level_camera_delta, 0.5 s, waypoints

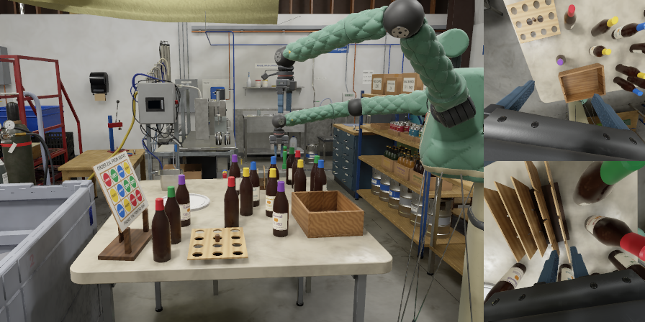R 222 456 2387, 0 100 0, 100 0 -3, 24. L 177 121 1652, 0 100 0, 37 0 93, 110. Base. Camera 667, 0 20 98, 100 1 0

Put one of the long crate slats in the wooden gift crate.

R500644502500501500500 L500500500500500500500 B500500500
